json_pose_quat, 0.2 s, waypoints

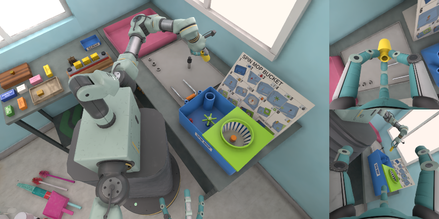R 263 -250 291, -1 100 -7, 93 4 38, 142, tips 0 -82 147, 71 41 147, -71 41 147. L 452 479 259, 41 27 -87, 56 -83 1, 24, tips 0 20 146, 18 -10 147, -18 -10 147. Base. Camera 248 -305 984, -3 51 -86, 100 -6 -8
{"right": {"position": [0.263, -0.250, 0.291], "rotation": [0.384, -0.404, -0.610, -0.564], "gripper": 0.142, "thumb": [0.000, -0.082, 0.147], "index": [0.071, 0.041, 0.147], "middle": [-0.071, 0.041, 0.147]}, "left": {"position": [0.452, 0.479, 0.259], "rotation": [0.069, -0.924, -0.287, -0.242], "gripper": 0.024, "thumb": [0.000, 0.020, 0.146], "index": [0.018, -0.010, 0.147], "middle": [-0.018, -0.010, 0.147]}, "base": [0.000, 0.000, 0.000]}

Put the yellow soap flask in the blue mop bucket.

{"left": {"position": [0.459, 0.413, 0.262], "rotation": [0.026, -0.920, -0.316, -0.232], "gripper": 0.009, "thumb": [0.000, 0.007, 0.141], "index": [0.001, 0.000, 0.137], "middle": [-0.001, 0.000, 0.137]}}
